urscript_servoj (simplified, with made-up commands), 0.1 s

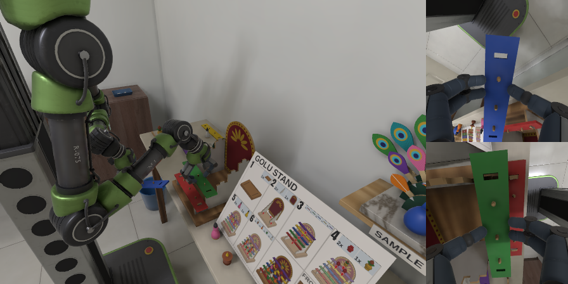R joints -22 -19 133 -14 -76 -159, 373 -130 111, -1 1 -100, -100 0 1, 32, tips 0 -24 129, 12 25 131, -12 25 131. L joints -93 -33 131 -39 -107 -51, 157 24 55, 13 -30 -94, 80 60 -8, 32, tips 0 24 129, 12 -25 131, -12 -24 131. Torso joints 637. Base. Camera 109 -738 666, 40 76 -51, 88 -47 -1
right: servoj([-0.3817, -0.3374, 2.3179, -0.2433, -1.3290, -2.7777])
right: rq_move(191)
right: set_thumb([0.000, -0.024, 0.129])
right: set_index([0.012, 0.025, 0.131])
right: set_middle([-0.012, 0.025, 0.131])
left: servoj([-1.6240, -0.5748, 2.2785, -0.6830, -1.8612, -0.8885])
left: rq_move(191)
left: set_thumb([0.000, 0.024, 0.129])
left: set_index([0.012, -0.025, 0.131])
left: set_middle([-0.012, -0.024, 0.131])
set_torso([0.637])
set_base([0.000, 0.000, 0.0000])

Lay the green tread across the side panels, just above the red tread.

right: servoj([-0.3759, -0.3320, 2.3095, -0.2396, -1.3248, -2.7818])
right: rq_move(221)
right: set_thumb([0.000, -0.018, 0.126])
right: set_index([0.012, 0.019, 0.129])
right: set_middle([-0.012, 0.020, 0.129])
left: rq_move(220)
left: set_thumb([0.000, 0.018, 0.125])
left: set_index([0.012, -0.020, 0.130])
left: set_middle([-0.012, -0.019, 0.128])
